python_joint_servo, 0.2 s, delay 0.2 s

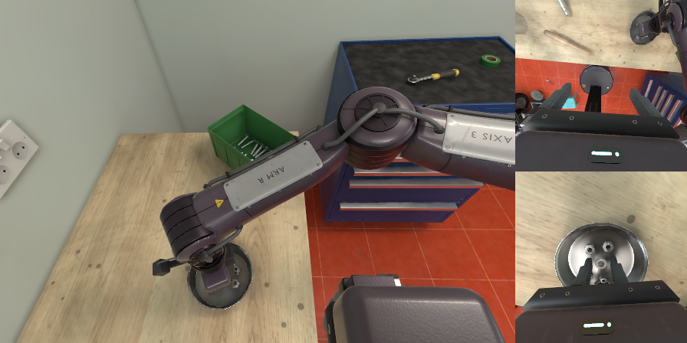R joints 89 25 -110 54 -72 11 97, 614 -241 926, 0 0 -100, 41 -91 0, 33. L joints 164 -6 -135 85 -34 78 -169, 442 -37 1327, 0 0 -100, 0 -100 0, 110. Torso joints 800. Camera 489 -67 1543, 6 -61 -79, -100 -3 -5
right.servo_j([1.558, 0.443, -1.923, 0.950, -1.263, 0.192, 1.690])
right.gripper.move(0.033)
left.servo_j([2.869, -0.107, -2.364, 1.475, -0.600, 1.360, -2.956])
left.gripper.move(0.110)
torso.move(0.800)

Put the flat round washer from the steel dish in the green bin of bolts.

right.servo_j([1.552, 0.438, -1.926, 0.939, -1.261, 0.196, 1.686])
right.gripper.move(0.000)
left.servo_j([2.866, -0.110, -2.367, 1.470, -0.599, 1.363, -2.957])
